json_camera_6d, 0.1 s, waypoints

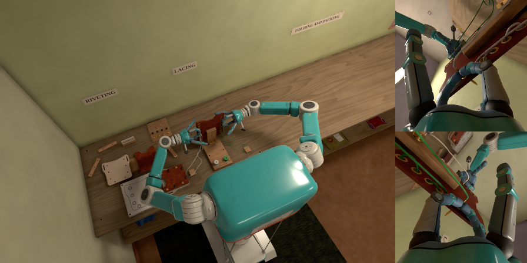R 140 -45 1433, -90 43 -6, -18 -49 -85, 0, tips 0 -6 112, 80 0 120, 0 6 112, -79 0 120. L 16 4 1409, 92 -27 29, -8 59 81, 0, tips 0 6 111, 84 0 118, 0 -7 111, -87 0 116. Base. Camera 1379, -5 -54 -84
{"right": {"position": [0.140, -0.045, 1.433], "rotation": [0.396, 0.757, -0.520, -0.183, -0.490, -0.852], "gripper": 0.000, "thumb": [0.000, -0.006, 0.112], "index": [0.080, 0.000, 0.120], "middle": [0.000, 0.006, 0.112], "ring": [-0.079, 0.000, 0.120]}, "left": {"position": [0.016, 0.004, 1.409], "rotation": [0.391, 0.763, -0.515, -0.080, 0.585, 0.807], "gripper": 0.000, "thumb": [0.000, 0.006, 0.111], "index": [0.084, 0.000, 0.118], "middle": [0.000, -0.007, 0.111], "ring": [-0.087, 0.000, 0.116]}, "base": [0.000, 0.000, 0.000]}

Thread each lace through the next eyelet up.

{"right": {"position": [0.140, -0.046, 1.433], "rotation": [0.382, 0.763, -0.522, -0.183, -0.491, -0.852], "gripper": 0.000, "thumb": [0.000, -0.002, 0.109], "index": [0.079, 0.000, 0.120], "middle": [0.000, 0.000, 0.108], "ring": [-0.079, 0.000, 0.120]}, "left": {"position": [0.017, 0.004, 1.409], "rotation": [0.382, 0.767, -0.516, -0.081, 0.583, 0.808], "gripper": 0.000, "thumb": [0.000, 0.003, 0.108], "index": [0.080, 0.000, 0.120], "middle": [0.000, -0.002, 0.107], "ring": [-0.084, 0.000, 0.118]}, "base": [0.000, 0.000, 0.000]}
